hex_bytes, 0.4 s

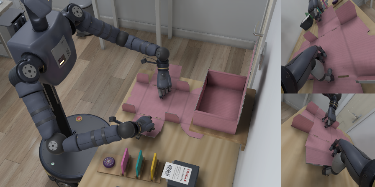R -63 1279 906, 10 99 13, 59 -17 79, 30, tips 16 16 107, 16 78 107, 6 44 74, -10 40 66, -21 39 60. L 27 1313 1172, 0 100 0, 1 0 100, 29, tips 16 -16 107, 16 -78 107, 6 -44 75, -10 -40 66, -21 -39 60. Base. Camera 1313, -5 74 67, 100 6 0

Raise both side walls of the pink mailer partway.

8A1A7C5A8695800800B05800800800800800800800800800800800800800800800800800800800800800AE07FF80C8117FD7F480C800800800800800800800800800800800800
